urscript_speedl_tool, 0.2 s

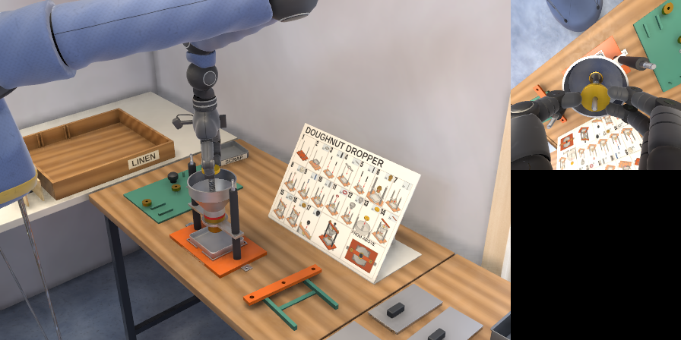R -144 794 1463, 1 100 -1, -2 1 100, 38, tips 0 -34 159, 15 27 160, -15 27 160. Base. Camera 1036, -2 48 88, 100 3 0

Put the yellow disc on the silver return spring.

speedl(in_tool([-0.001, -0.001, 0.056, 0.00, 0.00, 0.00]), a=5)
rq_move(215)
set_thumb([0.000, 0.000, 0.000])
set_index([0.000, 0.000, 0.000])
set_middle([0.000, 0.000, 0.000])
set_base([0.000, 0.000, 0.00])
